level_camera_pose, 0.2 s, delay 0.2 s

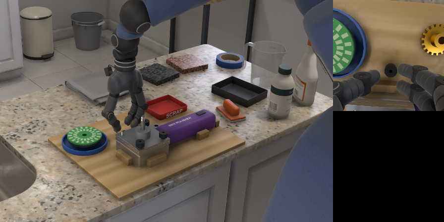R -91 807 1427, -1 100 -1, 76 1 65, 27, tips 0 -25 176, 15 24 178, -15 24 178. Base. Camera 1784, 2 47 88, 100 -4 0
R477702607499600499576501565027t500500500i500500500m500500500 B500500500

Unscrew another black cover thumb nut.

R478694607500600500599500517017t500505500i500495500m500496500
